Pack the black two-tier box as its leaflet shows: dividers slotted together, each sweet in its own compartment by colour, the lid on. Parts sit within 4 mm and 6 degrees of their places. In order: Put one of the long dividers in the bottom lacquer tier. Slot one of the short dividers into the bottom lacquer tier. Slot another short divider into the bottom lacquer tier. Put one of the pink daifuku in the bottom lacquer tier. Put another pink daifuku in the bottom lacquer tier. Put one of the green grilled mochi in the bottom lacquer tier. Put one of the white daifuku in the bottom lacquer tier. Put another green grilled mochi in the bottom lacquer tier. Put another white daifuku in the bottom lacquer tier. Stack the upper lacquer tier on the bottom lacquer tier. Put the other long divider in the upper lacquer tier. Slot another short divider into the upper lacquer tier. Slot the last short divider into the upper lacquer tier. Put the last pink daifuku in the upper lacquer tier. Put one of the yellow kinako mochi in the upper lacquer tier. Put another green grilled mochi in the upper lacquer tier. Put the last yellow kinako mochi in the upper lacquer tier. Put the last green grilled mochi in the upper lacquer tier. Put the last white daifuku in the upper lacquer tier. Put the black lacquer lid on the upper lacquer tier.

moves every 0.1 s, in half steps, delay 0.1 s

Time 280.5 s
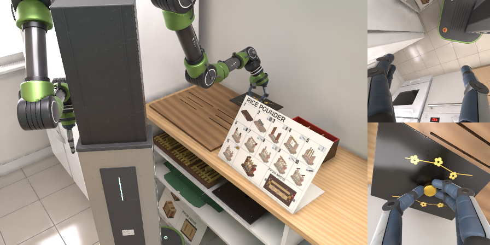C535 R590721622500600500407500538014t500484644i512515646m488517646e516657566 L380719546497597524513525404126t500575645i512426647m488426647e390640466

R582440385499506499500
R584452381499506499500
R585462377
R584474372500504500500
R583484371
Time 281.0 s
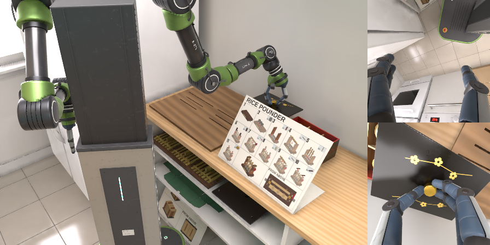C535 R608711596500600499409500541014t500484644i512515646m488517646e520659557 L380719546497597525513525404126t500575645i512426647m488426647e390640466

R581492369501502499500
R580500368
R578506369
R573512375
R566514386
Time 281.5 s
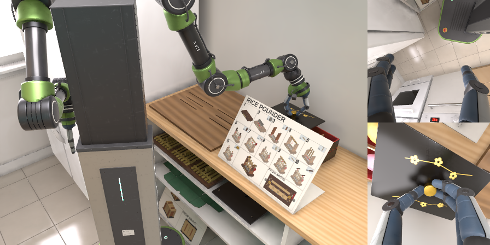C535 R625711571500600500409500542014t500484644i512515646m488517646e527657550 L380719546497597525513525404126t500575645i512426647m488426647e390640466

R553514406
R539512430
R522506456
hold
R502498490
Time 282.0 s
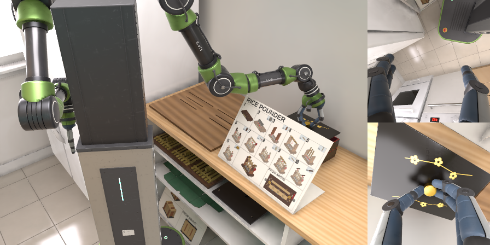C535 R633714557500600500409500542014t500484644i512515646m488517646e532655547 L380719546497597525513525404126t500575645i512426647m488426647e391640467

hold
hold
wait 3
R497496503
hold
hold
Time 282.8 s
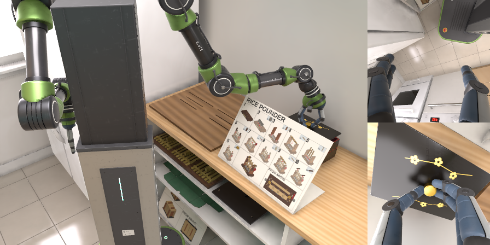C535 R633714557500600500409500542014t500484644i512515646m488517646e533655547 L380719546497597525512525404126t500575645i512426647m488426647e391640467

hold
hold
R499498499501500499500
R500500497503500494500
R502504496505500493500
R502504496505500490500
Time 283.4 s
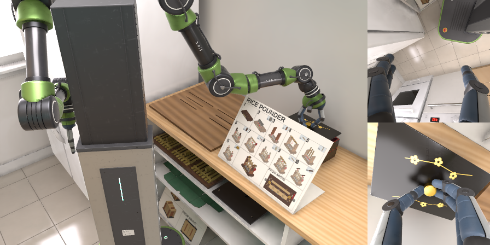C535 R633714557501600501409501542014t500484644i512515646m488517646e532655547 L380719546497597525513525404126t500575645i512426647m488426647e391640467

R500506497503500492500
R499508499
R499512499502500496500
R497512500500500497500
R496510501500500497500
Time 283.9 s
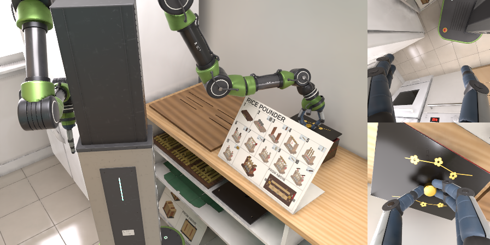C535 R634717557506600502409504542014t500484644i512515646m488517646e530656546 L380719546497597525513525404126t500575645i512426647m488426647e391640467

R494504505
R494502508t500517493m500482492
R494502505503500500500
R497504503506500503500
R499504499507500505500
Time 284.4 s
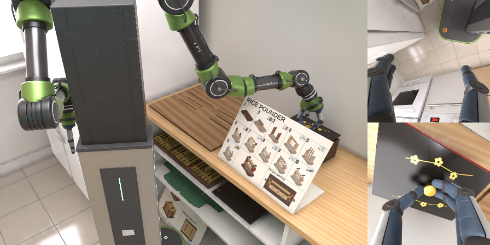C535 R633718558506600503409504542014t500484645i512514645m488516646e529657546 L380719546497597525513525404126t500575645i512426647m488426647e391640467

R497504497507500505500
R493502495
R490500492
R492500494498500504500
R496502496497500506500
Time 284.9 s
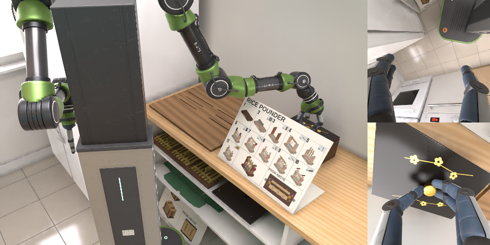C535 R633719557504600506409501542014t500484645i512514645m488516646e530657545 L380719546497597525513525404126t500575645i512426647m488426647e391640467

R500502500494500508500
R500504500494500508500
R501502501
hold
R500500500
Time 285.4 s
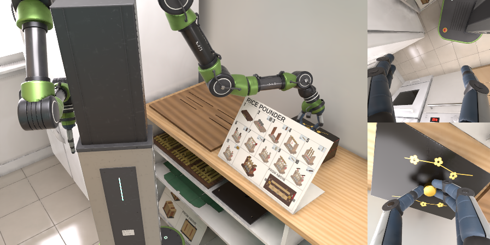C535 R633720557499600503409498542014t500484644i512514645m488516646e533655546 L380719546497597525513525404126t500575645i512426647m488426647e391640467

hold
hold
R499498501
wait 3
R497496500
hold
hold
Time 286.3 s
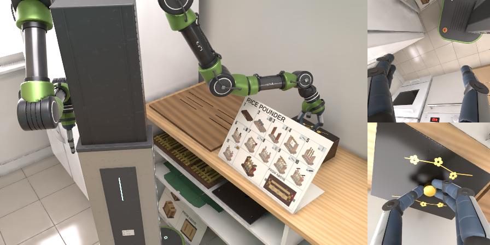C535 R633720557499600503409498542014t500484645i512514645m488516646e533655546 L380719546497597525512525404126t500575645i512426647m488426647e390640466

hold
R497498500t500516494i500488496m500484493
Rt500507497i500495498m500493497
Rt500499500i500501500m500501500
Rt500498500i500502500m500502500
Rt500497500i500503500m500503500
Rt500497500i500504500m500503500
Rt500497500m500503500
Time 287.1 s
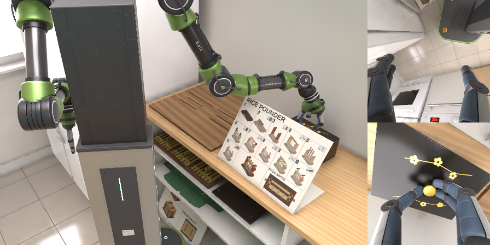C535 R633720557499600503409498542020t500481645i512517646m488519646e533655546 L380719546497597525513525404126t500575645i512426647m488426647e390640467

Ri500503500m500502500
R500498500t500498500i500503500
R500490500t500498500m500501500
R501478499i500502501
R500462500t500499501i500502501
R500450500
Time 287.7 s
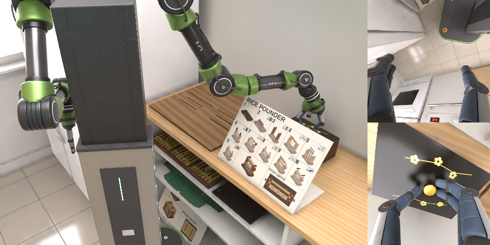C535 R633719557499600503409498542028t500477645i512522646m488522646e533655546 L380719546497597525513525404126t500575645i512426647m488426647e390640467

R497456500
R497470500
hold
hold
hold
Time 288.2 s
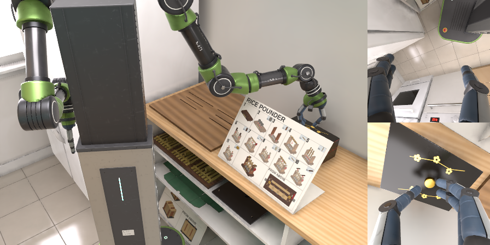C535 R633712557499600503409498542029t500476646i512523647m488522646e533655546 L380719546497597525513525404126t500575645i512426647m488426647e390640466

R486486499t500499500i500501500m500502501
R470472497t500490500i500510500m500510501
R448452493t500485500i500515500m500516501
R428434490m500513500
R410416487
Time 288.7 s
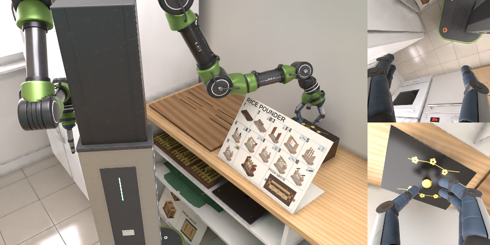C535 R630708557499600503409498542044t500469646i512530647m488530647e529657546 L380719546497597525512525404126t500575645i512426647m488426647e390640467

R399406487
R397406488
R403412488t500499500
R418426490m500501500
R437444493
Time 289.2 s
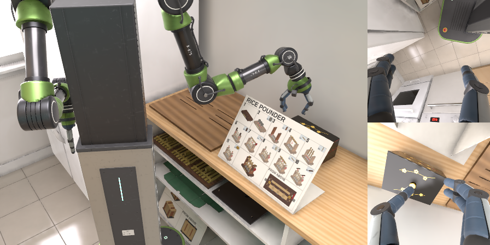C535 R611691554500600503409499542059t500462646i512537647m488537647e515662543 L380719546497597525513525404126t500575645i512426647m488426647e390640466

R461464495
hold
hold
hold
hold
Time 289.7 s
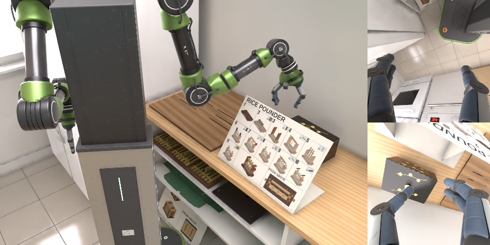C535 R603684553499600503409498542059t500461646i512537647m488538647e511663542 L380719546497597525513525404126t500575645i512426647m488426647e390640466

hold
hold
hold
hold
hold
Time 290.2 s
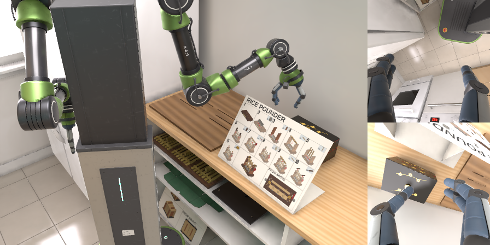C535 R603684553499600503409498542059t500461646i512537647m488538647e511663542 L380719546497597525513525404126t500575645i512426647m488426647e390640466

hold
hold
hold
hold
hold
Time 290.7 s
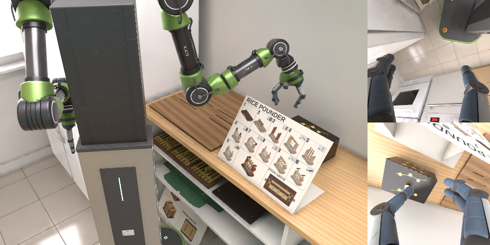C535 R603684553499600503409498542059t500461646i512537647m488538647e511663542 L380719546497597525513525404126t500575645i512426647m488426647e390640466

done
